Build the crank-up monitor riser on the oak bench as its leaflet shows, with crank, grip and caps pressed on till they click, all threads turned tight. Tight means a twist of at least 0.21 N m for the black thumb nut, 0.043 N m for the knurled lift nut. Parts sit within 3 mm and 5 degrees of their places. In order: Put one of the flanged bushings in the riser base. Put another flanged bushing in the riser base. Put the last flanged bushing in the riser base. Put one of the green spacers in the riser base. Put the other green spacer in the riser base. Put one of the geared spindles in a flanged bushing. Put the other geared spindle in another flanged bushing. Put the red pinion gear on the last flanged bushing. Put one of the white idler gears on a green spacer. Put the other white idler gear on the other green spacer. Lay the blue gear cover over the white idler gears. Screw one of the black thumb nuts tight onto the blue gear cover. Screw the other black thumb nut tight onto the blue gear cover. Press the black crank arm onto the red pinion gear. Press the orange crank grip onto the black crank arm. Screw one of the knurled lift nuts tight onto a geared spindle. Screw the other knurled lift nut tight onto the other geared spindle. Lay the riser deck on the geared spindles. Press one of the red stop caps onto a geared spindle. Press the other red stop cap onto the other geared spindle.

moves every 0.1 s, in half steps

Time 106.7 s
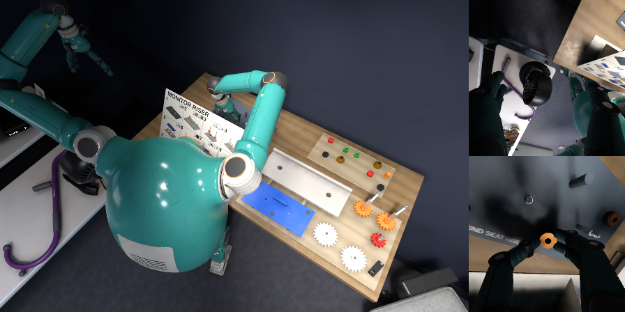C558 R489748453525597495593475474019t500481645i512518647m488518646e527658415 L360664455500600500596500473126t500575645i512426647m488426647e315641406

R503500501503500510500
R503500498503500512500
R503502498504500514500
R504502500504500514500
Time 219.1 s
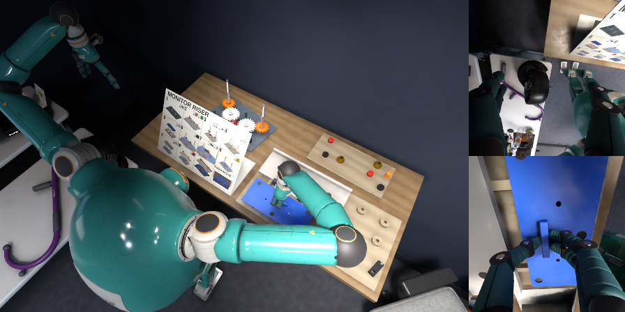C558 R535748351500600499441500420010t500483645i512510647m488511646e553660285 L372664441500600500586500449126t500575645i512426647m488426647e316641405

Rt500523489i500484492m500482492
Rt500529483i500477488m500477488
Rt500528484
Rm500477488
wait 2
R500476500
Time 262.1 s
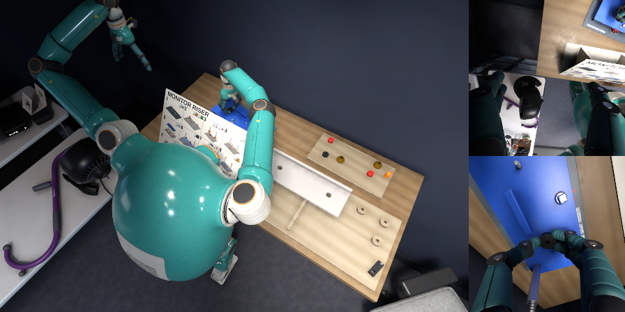C558 R488740468502600500411501455018t500481644i512515646m488518646e516673400 L398664463500600500586500449126t500575645i512426647m488426647e342641427

R501500501500458500500t500498500i500502500m500502500
R501500501500412500500t500498500i500502500
R499500501500392500500
R499500501500388500500
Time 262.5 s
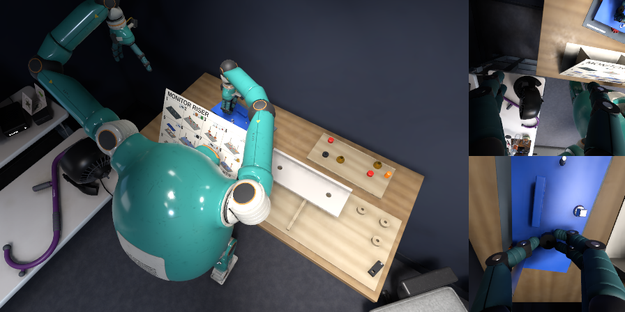C558 R488740469501600500455500411023t500479644i512518646m488520646e515674400 L398664463500600500586500449126t500575645i512426647m488426647e342641427

R497500500500386500500t500501500
R497500500501388499500
R497500500501388499500
R499500499500396500500t500498501i500501501m500498501
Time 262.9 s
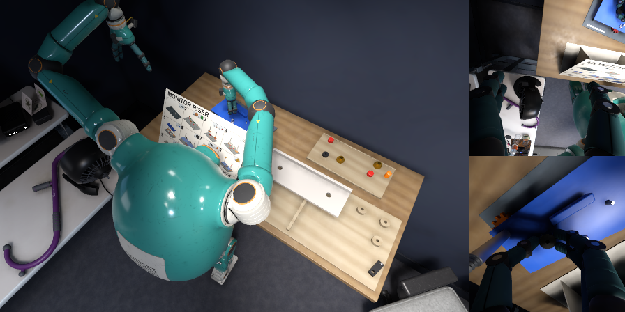C558 R488740469502600500534499406023t500479645i512518646m488520646e515674400 L398664463500600500586500449126t500575645i512426647m488426647e342641427

R499500499500434500500t500504499i500497499m500497499
R500500500500484500500t500515494i500489496m500489496
R500500500500544500500t500526488i500480492m500481492
R500500500500588500500t500527487i500480492m500480492
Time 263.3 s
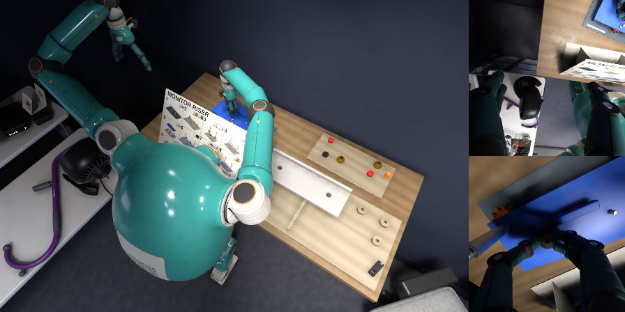C558 R488740469502600500531499405017t500482644i512515645m488516645e515675400 L398664463500600500586500449126t500575645i512426647m488426647e342641427

R503500500500608500500
R503500500500612500500t500525488
R501500499500612500500t500524488i500482493m500482493
R501500499500612500500t500523489i500483493m500483493
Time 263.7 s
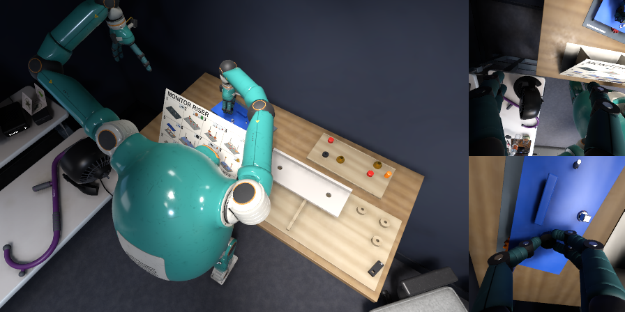C558 R488740469502600500451501413016t500483644i512515645m488516645e515674400 L398664463500600500586500449126t500575645i512426647m488426647e342641427

R503500497499612501500t500522490m500483494
R503500497500604500500i500484494m500484494
R501500499500566500500t500521490
R501500499500526500500
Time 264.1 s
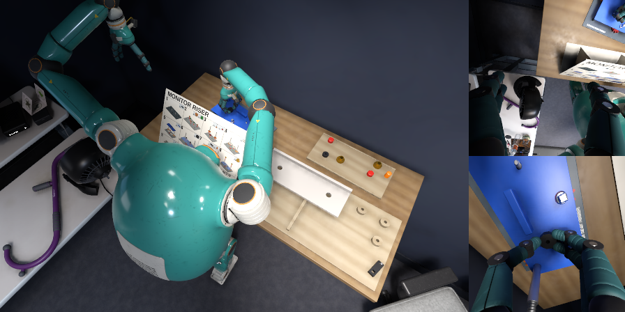C558 R488740469501600500410501456016t500483644i512515645m488517645e515674400 L398664463500600500586500449126t500575645i512426647m488426647e342641427

hold
Rt500520491i500485494m500484494
Rt500515494i500488496m500488496
R501500499500498500500t500505498i500496499m500496499
R501500499500490500500t500499500i500501500m500501500
R500500500500452500500t500498500i500502500m500502500
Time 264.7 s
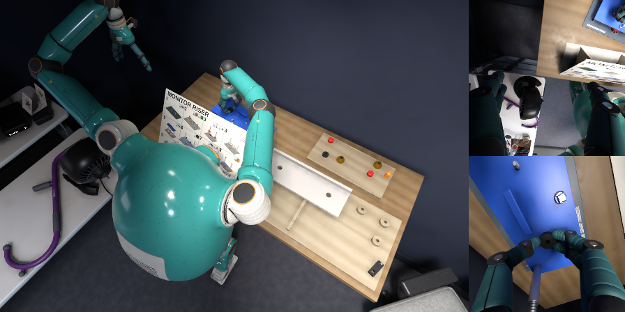C558 R488740469501600500411501454019t500481644i512516646m488518646e516674400 L398664463500600500586500449126t500575645i512426647m488426647e342641427

R501500501501410499500
R500500503501390499500
R499500501500388500500
R497500500500388500500
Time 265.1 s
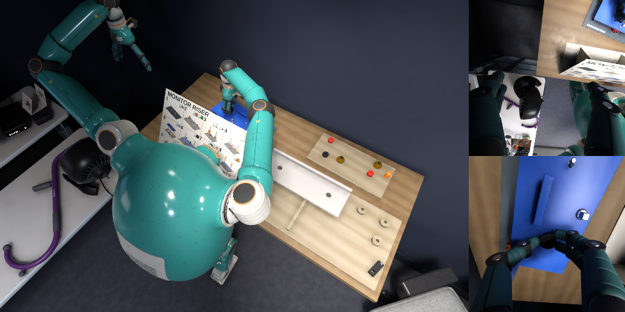C558 R488740469502600500464500407022t500480644i512518646m488519646e515674400 L398664463500600500586500449126t500575645i512426647m488426647e342641427

R499500501500388500500t500501500
R499500501500388500500
R497500500500394500500t500498501i500502501m500498501
R499500499501434499500t500503499i500497499m500498499
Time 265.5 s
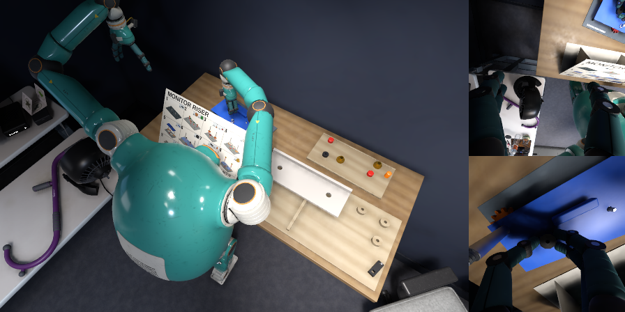C558 R488740469502600499543499410022t500480645i512518646m488519646e514675400 L398664463500600500586500449126t500575645i512426647m488426647e342641427

R500500500500486500500t500515494i500489496m500489496
R501500501500544500500t500524489i500481493m500483493
R501500501500588500500t500518493i500487496m500487496
R503500500500608500500i500487496m500487496
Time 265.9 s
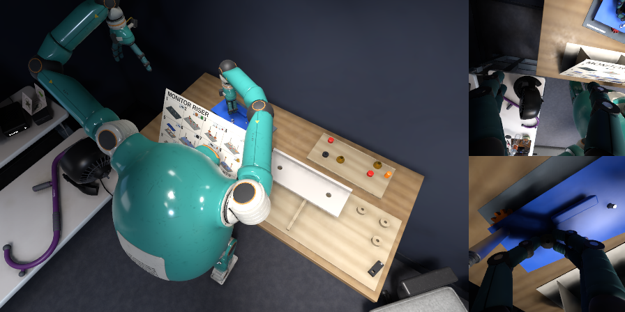C558 R488740469502600500521499402017t500483644i512516645m488517645e514675400 L398664463500600500586500449126t500575645i512426647m488426647e342641427

R503500500500612500500t500518492i500486495m500486495
R503500500500612500500t500520491i500484494m500484494
R501500499500612500500t500521490i500483493
R501500499500612500500t500522490i500482493m500482493
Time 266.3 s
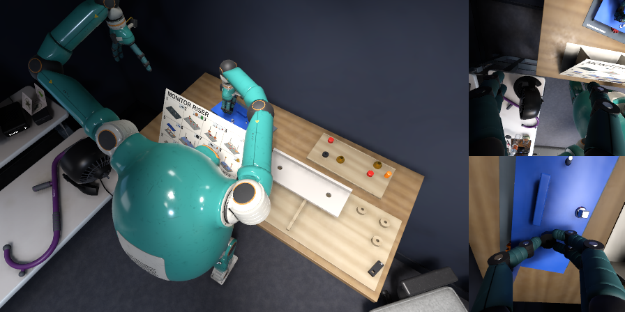C558 R488740469502600500442501418016t500483644i512516645m488516645e515674400 L398664463500600500586500449126t500575645i512426647m488426647e342641427

R501500499500604500500t500517493i500487495m500487495
R501500499500564500500t500506498i500495499m500496499
R501500499500514500500t500499500i500501500m500501500
R500500500500458500500t500498500i500502500m500502500
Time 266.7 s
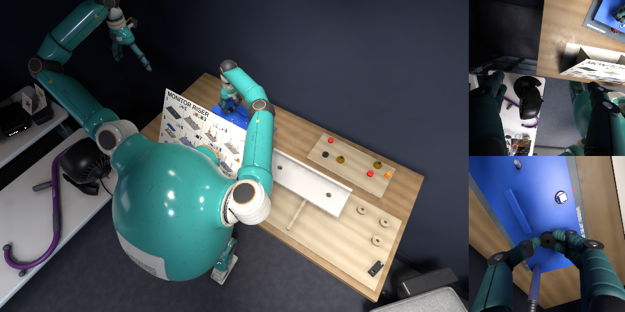C558 R488740469501600500411501454019t500481644i512517646m488518646e515674400 L398664463500600500586500449126t500575645i512426647m488426647e342641427

R500502500500412500500
R500502500500392500500
R499500501500388500500
R497500500500388500500
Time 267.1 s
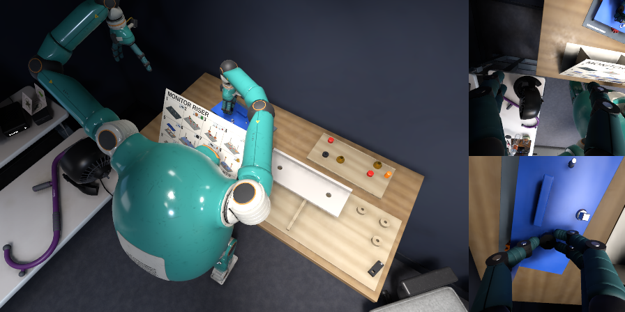C558 R488741469502600500455500411022t500480644i512519646m488519646e515674400 L398664463500600500586500449126t500575645i512426647m488426647e342641427

R497500500500388500500
R500500500500388500500
R497500500500396500500t500498501i500498501m500498501
R497500500501436501500t500504500i500497500m500498500
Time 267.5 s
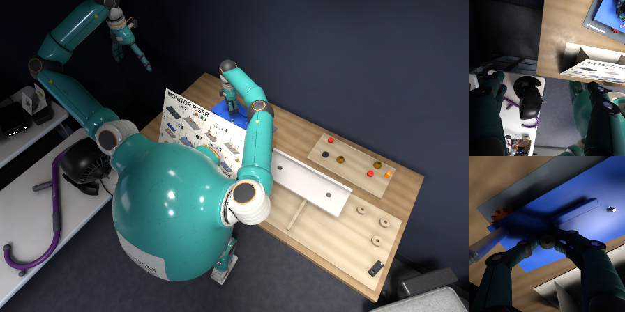C558 R488741469502600499543498410022t500479645i512518646m488519646e514675400 L398664463500600500586500449126t500575645i512426647m488426647e342641427

R500500500501486501500t500515495i500489497m500489497
R501500501500544500500t500525488i500481492m500482492
R501500501500588500500t500519492i500485494m500486495
R503500500500608500500t500516494i500487495m500488496
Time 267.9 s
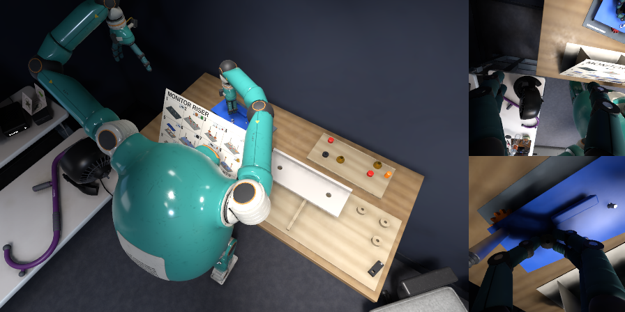C558 R488741469502600499531499405016t500483644i512516646m488516645e515675400 L398664463500600500586500449126t500575645i512426647m488426647e342641427

R503498500500612500500t500516494
R503498500500612500500t500518492i500485494m500486495
R501500499500610500500t500519491
R501500499500612500500t500518492
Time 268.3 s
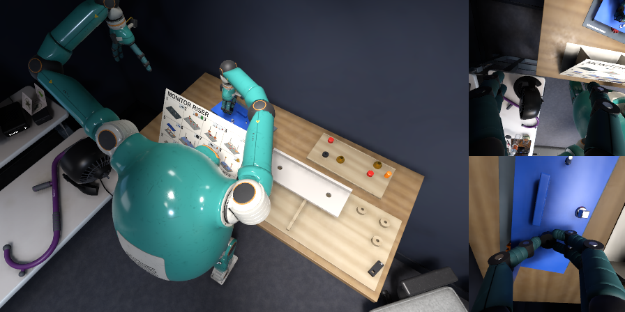C558 R488741469501600500451501413016t500483644i512516646m488516646e515674400 L398664463500600500586500449126t500575645i512426647m488426647e342641427

R501500499500604500500t500513495i500489497m500490497
R501500499500564500500t500505499i500496499m500496499
R501500499500514500500t500499500i500501500m500501500
R500500500500456500500t500498500i500502500m500502500
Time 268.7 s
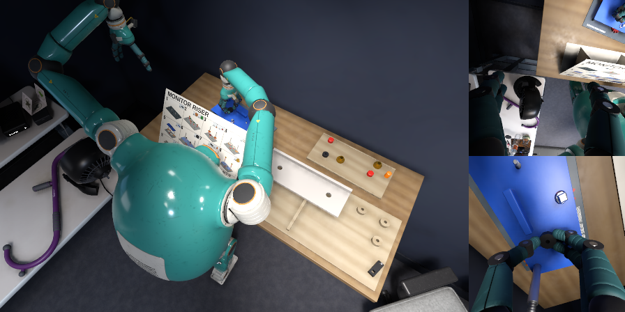C558 R488741469502600500411502454019t500481645i512517646m488517646e516674400 L398664463500600500586500449126t500575645i512426647m488426647e342640427

R500500500500412500500t500498500i500502500m500502500
R500500500499392499500
R500500500499390499500
R497500500500388500500t500499499
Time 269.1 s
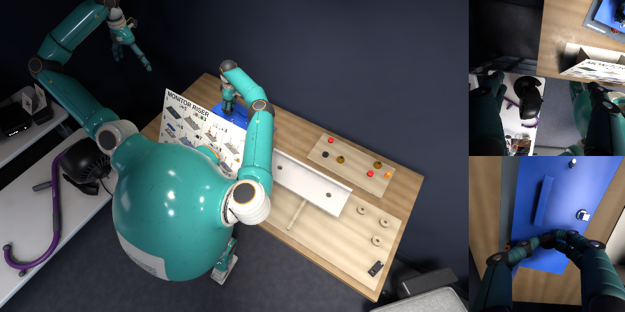C558 R488741469502600500464500407023t500479645i512519646m488519646e515674400 L398664463500600500586500449126t500575645i512426647m488426647e342641427

R497500500500388500500
R499500501500388500500
R497500500500396500500t500502501i500498500m500497500
R499500499500436500500
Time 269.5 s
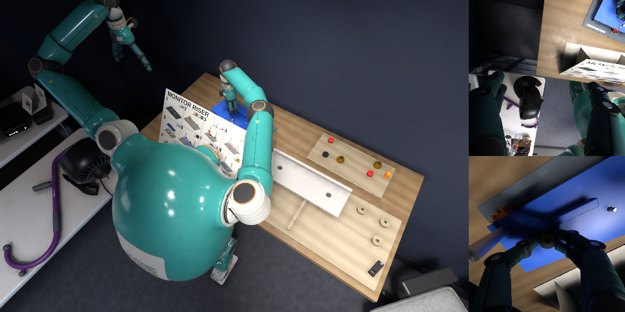C558 R488741469502600499543499410023t500479644i512519646m488519646e514675400 L398664463500600500586500449126t500575645i512426647m488426647e342641427

R500500500500486500500i500500501
R501500501500544500500t500502499i500497499
R501502501500588500500t500511495i500490496m500492497
R503500500500608500500t500519491i500484493m500485494
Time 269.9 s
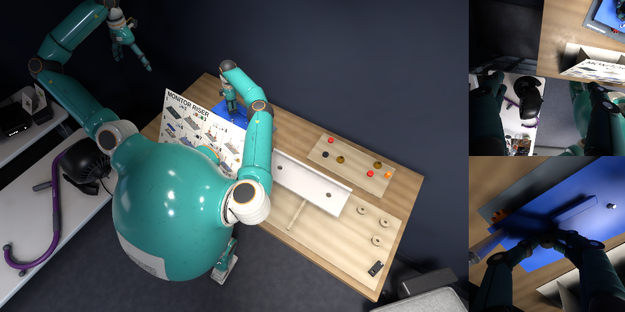C558 R488741469502600499521499402020t500480645i512518646m488517646e514675400 L398664463500600500586500449126t500575645i512426647m488426647e342641427

R503500500500612500500t500520491i500483493m500484493
R503500500500612500500t500521490i500483493m500484493
R503498500500612500500t500522490i500482493
R501498499500612500500
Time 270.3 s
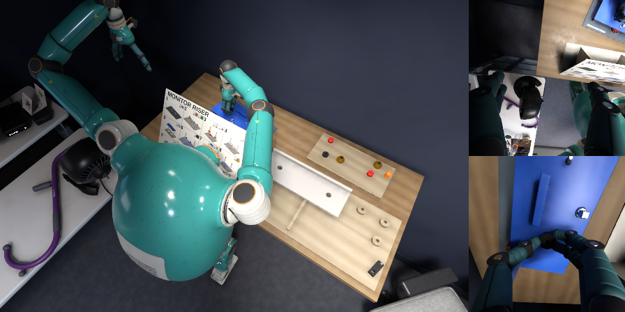C558 R488741469501600499443500418017t500482644i512517646m488515645e515674400 L398664463500600500586500449126t500575645i512426647m488426647e342641427

R501498499500606500500m500484493
R501498499500566500500
R501498499500524500500
hold
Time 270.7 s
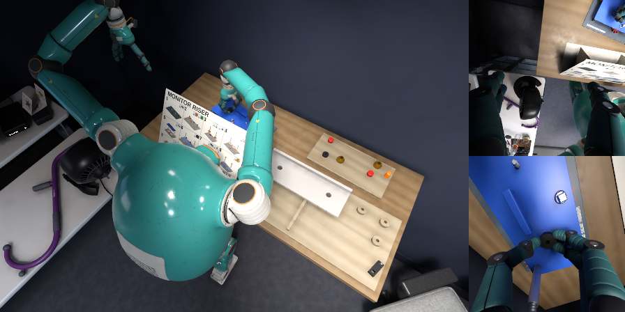C558 R488741469501600500410501456017t500482644i512517646m488516645e515674400 L398664463500600500586500449126t500575645i512426647m488426647e342641427

hold
Rt500516494i500487496m500488496
R501498499500490500500t500505498i500495499m500496499
R500498500500452500500t500499500i500501500m500501500
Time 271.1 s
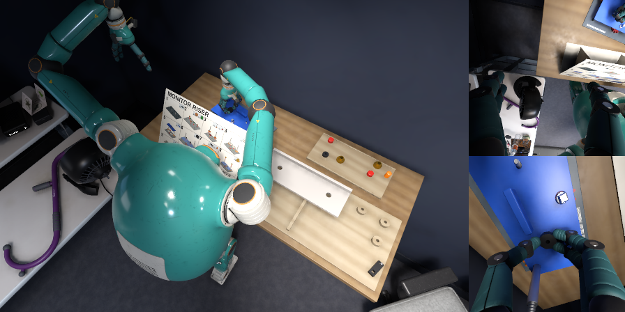C558 R488741469501600500413501450019t500481644i512518646m488516646e515674400 L398664463500600500586500449126t500575645i512426647m488426647e342641427

R500500500501412499500t500498500i500502500m500502500
R500500500501392499500
R499500501500388500500
R499502501500388500500
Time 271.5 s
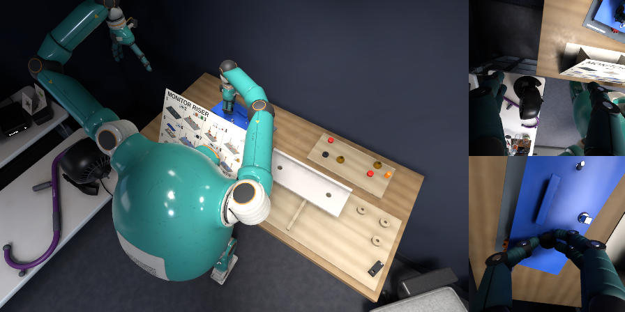C558 R488741469501600500474500404023t500479644i512519646m488519646e515674400 L398664463500600500586500449126t500575645i512426647m488426647e342640427

R497500500500388500500m500499499
R499500499500388500500m500499499
R497500500500394500500t500502501i500497500m500501501
R500500500501434499500t500498501i500500501m500502501
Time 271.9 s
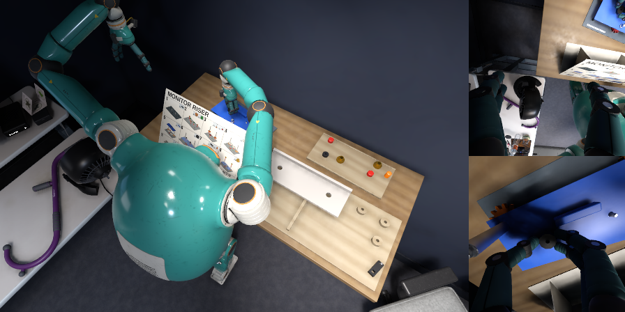C558 R488741469502600500548499412023t500479645i512519646m488519646e514675400 L398664463500600500586500449126t500575645i512426647m488426647e342641427

R500500500500484500500t500508498i500493498m500494499
R500500500500544500500t500519492i500485494m500485495
R500500500500588500500t500527486i500479490m500479491
R500500500500608500500t500524488i500481492m500482492
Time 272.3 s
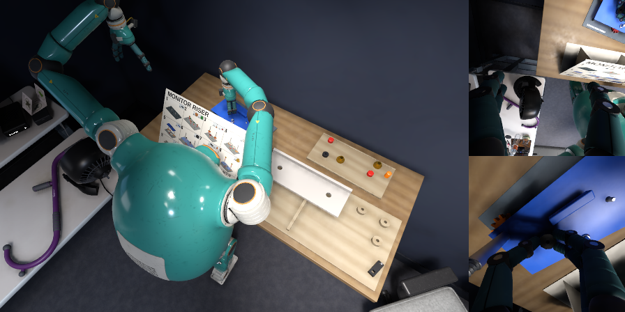C558 R488741469502600500521499402018t500482644i512516646m488517646e515675400 L398664463500600500586500449126t500575645i512426647m488426647e342641427

R501500499500612500500t500524489m500481493
R501498499500612500500
R501498499500612500500
R500500500500612500500t500523489i500482493
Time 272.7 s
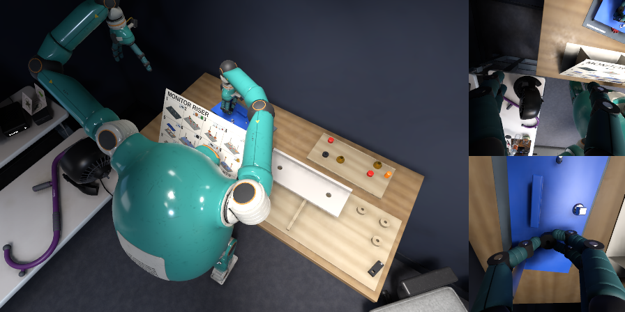C558 R488741469502600500434501425018t500482644i512516645m488517646e515674400 L398664463500600500586500449126t500575645i512426647m488426647e342641427

R500500500500604500500t500517493i500487496m500486495
R500498500500564500500t500506498i500495499m500495499
R500500500500514500500t500499500i500501500m500501500
R500500500500456500500t500498500i500502500m500502500
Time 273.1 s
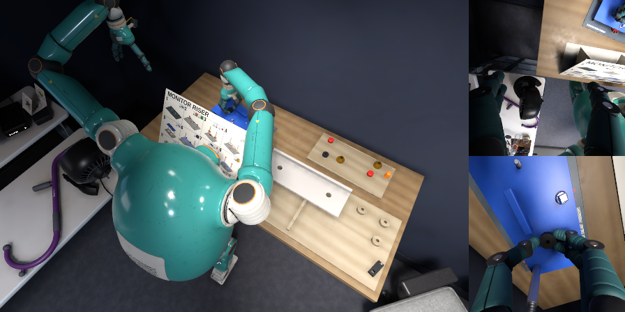C558 R488741469502600500413501450021t500480645i512518646m488518646e515674400 L398664463500600500586500449126t500575645i512426647m488426647e342641427

R499500501500412500500i500501499
R499500501500392500500
R499500501500388500500
R500500500500388500500
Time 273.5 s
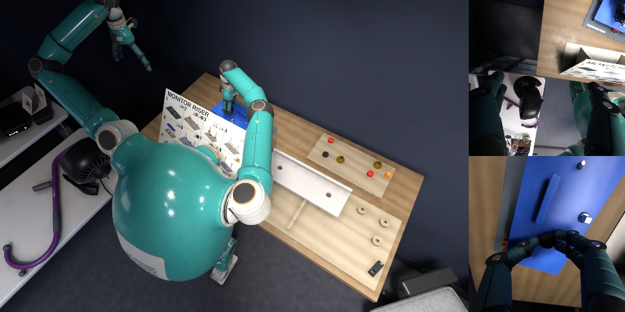C558 R488741469502600499474500403023t500479644i512519646m488519646e514675400 L398664463500600500586500449126t500575645i512426647m488426647e342641427

R500500500500388500500
R500500500501390499500
R497500500501396499500t500502501i500498501m500497500
R499500499500436500500t500503501m500501500
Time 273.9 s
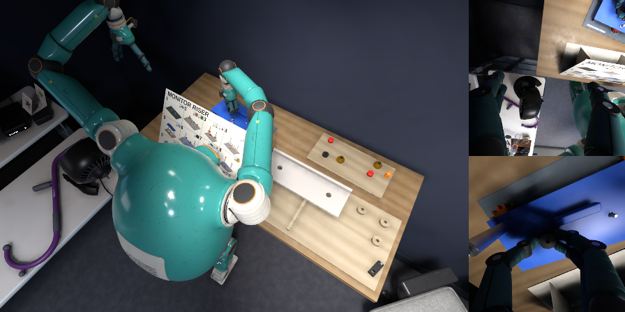C558 R488741469502600500549499413022t500479645i512518646m488519646e514675400 L398664463500600500586500449126t500575645i512426647m488426647e342641427

R500500500499486501500t500502499i500499500m500498499
R501502501500544500500t500513494i500490496m500490496
R500502500500588500500t500523489i500483493m500482493
R501500499500608500500t500524488i500482492m500480492
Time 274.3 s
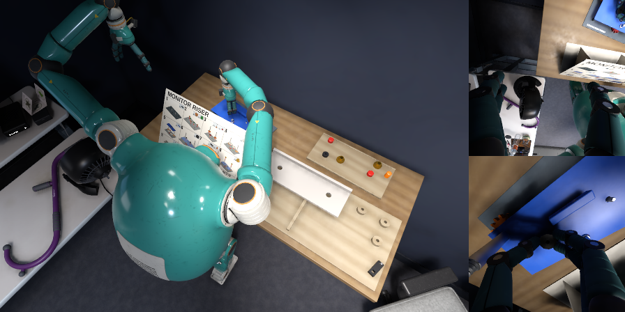C558 R488741469502600499511499401018t500482644i512516645m488517645e514675400 L398664463500600500586500449126t500575645i512426647m488426647e342641427

R501500499500612500500t500524488i500482492
R500498500500612500500t500523489i500484493m500481493
R500498500500612500500t500525488i500482493m500479492
R501498499500612500500
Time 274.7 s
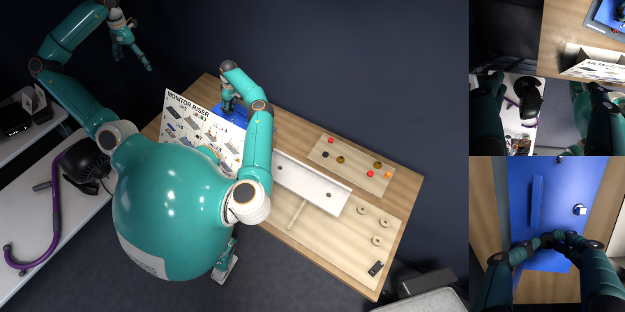C558 R488741469502600499434501425017t500482644i512515645m488517645e514674400 L398664463500600500586500449126t500575645i512426647m488426647e342641427

R501498499500604500500t500520492i500486495m500484495
R500500500500564500500t500507497i500495498m500494498
R500500500500516500500t500499500i500501500m500501500
R500500500500458500500t500498500i500502500m500501500
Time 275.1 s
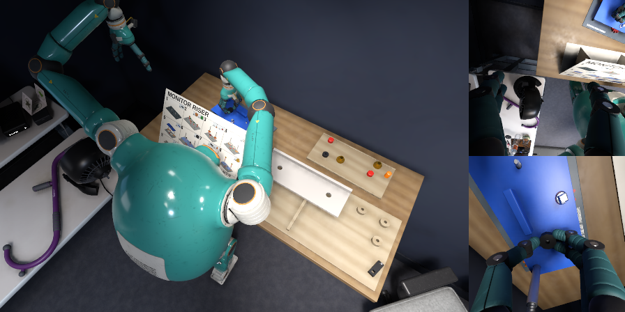C558 R488741469501600499413501450021t500480644i512517646m488518646e515674400 L398664463500600500586500449126t500575645i512426647m488426647e342640427

R499500501501412499500
R499500501501390499500
R499500501500388500500i500498499
R499500501500390500500
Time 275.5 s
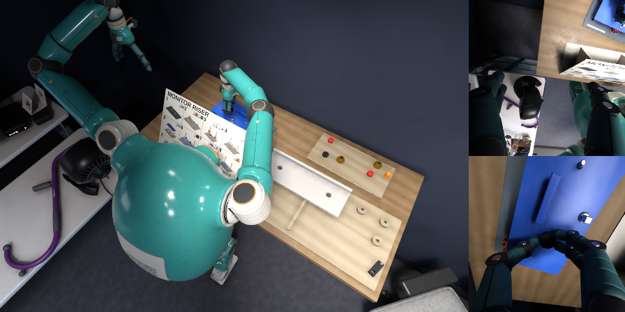C558 R488741469502600500474500403022t500479644i512518646m488519646e515674400 L398664463500600500586500449126t500575645i512426647m488426647e342641427

R500500500500388500500m500500499
R499500499500388500500
R499500499500396500500t500497501i500502501m500498501
R499500501500434500500t500508498i500495499m500494499
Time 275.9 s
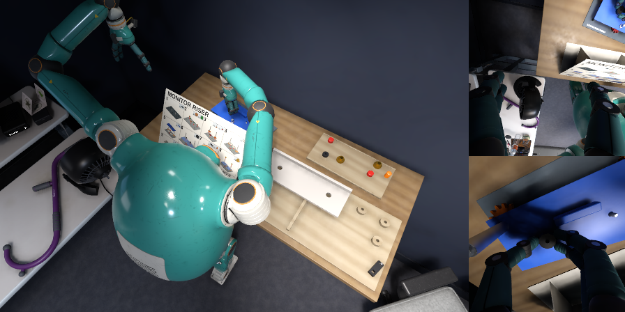C558 R488741469502600500548499412023t500478645i512519646m488518646e515675400 L398664463500600500586500449126t500575645i512426647m488426647e342641427

R500500500500484500500t500519493i500487496m500486496
R500500500500544500500t500523490i500483494m500483493
R501500501500588500500t500517493i500488496m500486495
R503500500500608500500t500517493i500488496m500485495
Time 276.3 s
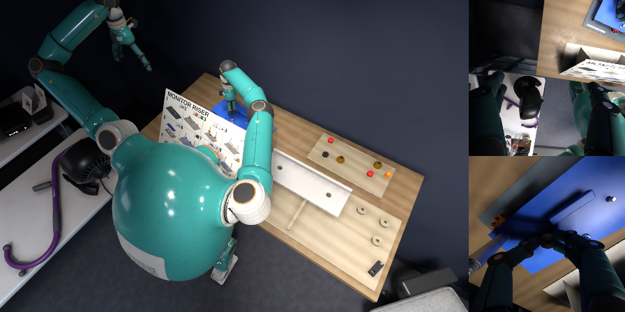C558 R488741469502600500511499401018t500482644i512516645m488517646e514675400 L398664463500600500586500449126t500575645i512426647m488426647e342641427

R503500500500612500500t500516494m500486495
R503500500500612500500t500518492i500487495m500484494
R501500499500610500500t500520491i500485494m500483493
R501500499500612500500t500521491i500484494m500482493
